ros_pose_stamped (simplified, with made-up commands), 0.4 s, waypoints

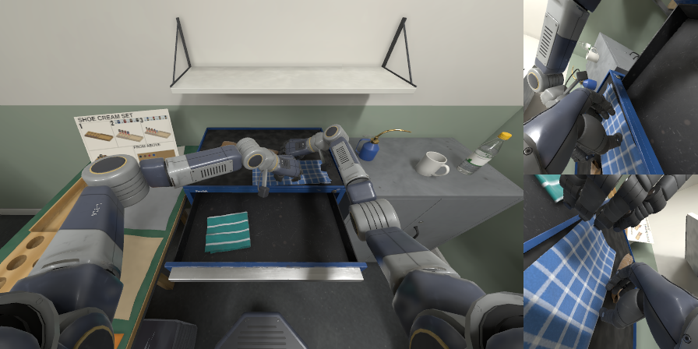R 721 -124 996, 49 10 -86, -3 99 10, 34, tips 15 22 125, 21 71 126, 4 71 126, -13 72 122, -28 74 109. L 564 -94 1031, 41 -6 -91, -4 100 -9, 34, tips 15 -22 124, 21 -71 125, 4 -72 125, -12 -72 122, -28 -74 109. Base. Head 0 46. Camera 116 0 1518, 70 0 -72, 0 -100 0
right_pose: {position: {x: 0.7207, y: -0.1240, z: 0.9962}, orientation: {x: 0.000, y: 0.965, z: 0.054, w: 0.256}}
right_gripper: {position: 0.0336}
right_thumb: {thumb_x: 0.0147, thumb_y: 0.0223, thumb_z: 0.1246}
right_index: {index_x: 0.0214, index_y: 0.0709, index_z: 0.1258}
right_middle: {middle_x: 0.0041, middle_y: 0.0709, middle_z: 0.1256}
right_ring: {ring_x: -0.0127, ring_y: 0.0719, ring_z: 0.1217}
right_little: {little_x: -0.0277, little_y: 0.0736, little_z: 0.1091}
left_pose: {position: {x: 0.5640, y: -0.0945, z: 1.0314}, orientation: {x: -0.027, y: 0.976, z: -0.038, w: 0.210}}
left_gripper: {position: 0.0343}
left_thumb: {thumb_x: 0.0151, thumb_y: -0.0223, thumb_z: 0.1244}
left_index: {index_x: 0.0206, index_y: -0.0714, index_z: 0.1249}
left_middle: {middle_x: 0.0041, middle_y: -0.0718, middle_z: 0.1248}
left_ring: {ring_x: -0.0124, ring_y: -0.0723, ring_z: 0.1219}
left_little: {little_x: -0.0277, little_y: -0.0737, little_z: 0.1092}
base: {forward: 0.0000, left: 0.0000, turn_left: 0.000}
head: {pan: 0.002, tilt: 0.798}

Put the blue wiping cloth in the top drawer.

right_pose: {position: {x: 0.7208, y: -0.1243, z: 0.9962}, orientation: {x: 0.000, y: 0.965, z: 0.054, w: 0.256}}
right_thumb: {thumb_x: 0.0149, thumb_y: 0.0217, thumb_z: 0.1247}
right_index: {index_x: 0.0214, index_y: 0.0708, index_z: 0.1258}
right_middle: {middle_x: 0.0041, middle_y: 0.0708, middle_z: 0.1255}
right_ring: {ring_x: -0.0127, ring_y: 0.0717, ring_z: 0.1215}
right_little: {little_x: -0.0276, little_y: 0.0738, little_z: 0.1091}
left_pose: {position: {x: 0.6067, y: -0.1248, z: 1.0002}, orientation: {x: -0.026, y: 0.975, z: -0.041, w: 0.216}}
left_gripper: {position: 0.0347}
left_thumb: {thumb_x: 0.0153, thumb_y: -0.0218, thumb_z: 0.1241}
left_index: {index_x: 0.0206, index_y: -0.0714, index_z: 0.1248}
left_middle: {middle_x: 0.0041, middle_y: -0.0719, middle_z: 0.1248}
left_ring: {ring_x: -0.0125, ring_y: -0.0722, ring_z: 0.1219}
left_little: {little_x: -0.0276, little_y: -0.0735, little_z: 0.1092}
base: {forward: 0.0001, left: 0.0000, turn_left: 0.000}
